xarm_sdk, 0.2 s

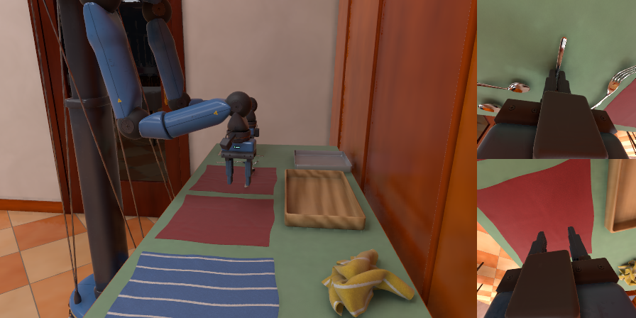R 460 -222 109, 0 0 -100, 100 -8 0, 45. L 422 395 20, 0 0 -100, 3 -100 0, 7. Base. Camera 597 -1183 468, -14 95 -29, 99 14 -1
right.set_servo_cartesian([459.8, -222.0, 108.5, 179.9, 0.0, 85.4])
right.set_gripper_position(406)
left.set_servo_cartesian([421.7, 395.1, 20.1, -179.9, -0.2, 1.8])
left.set_gripper_position(60)
base.move(0.0, 0.0, 0.0)

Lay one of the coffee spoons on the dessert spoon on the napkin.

right.set_servo_cartesian([459.8, -222.1, 108.8, 179.9, 0.0, 85.4])
left.set_servo_cartesian([421.9, 395.1, 20.9, -179.9, -0.1, 1.8])
left.set_gripper_position(33)
base.move(-0.1, 0.0, 0.0)
